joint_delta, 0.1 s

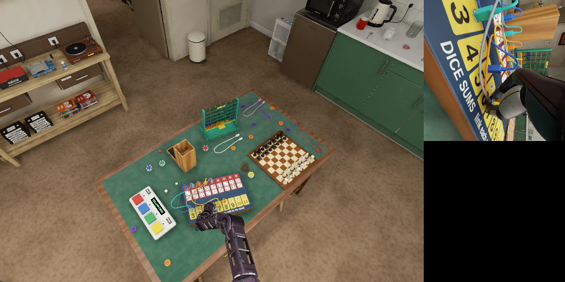R joints 64 65 -122 68 38 -60 87, 334 -599 53, -50 -39 -78, 61 -79 0, 1, tips 10 29 104, 13 48 107, 5 37 53, -8 34 48, -18 34 43. Torso joints 733. Base. Camera 190 -106 1472, 18 -56 -81, -95 -31 0

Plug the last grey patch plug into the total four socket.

R537539507555490467477499t504516494i504480493m500500500r500500500l500500500 B500500500
